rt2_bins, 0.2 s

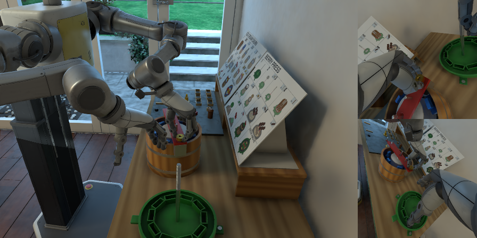R 462 -408 1057, 0 0 -100, 68 73 0, 104, tips 9 -10 133, 25 112 135, 6 113 135, -11 113 131. L 550 -221 990, 0 0 -100, -97 23 0, 17, tips 16 -32 134, 26 -67 136, 7 -64 134, -11 -46 61. Base. Camera 637 -931 1463, -11 86 -50, 99 14 2

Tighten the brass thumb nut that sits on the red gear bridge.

0 128 128 128 128 128 128 0 128 128 128 128 128 128 128 128 128 128 128 128 128 127 128 127 127 115 250 128 128 128 128 128 128 128 128 128 128 128 128 128 128 128
